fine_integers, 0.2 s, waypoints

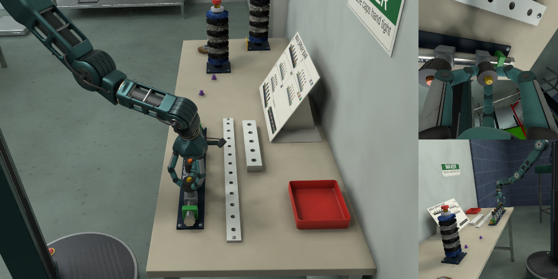R 423 -351 108, -17 -18 -97, -65 -72 25, 33, tips 0 -28 152, 20 12 152, -20 11 152. Base. Camera 143 -1209 895, 31 76 -58, 92 -40 -3
42278,-35079,10773,27102,-10513,-1413,3335,0,-2843,15167,2042,1179,15201,-1984,1145,15156,0,0,0

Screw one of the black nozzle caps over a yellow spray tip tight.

42335,-34792,10793,19779,-22051,-2753,1893,0,-1812,14732,718,265,14590,-842,179,14483,59,0,0
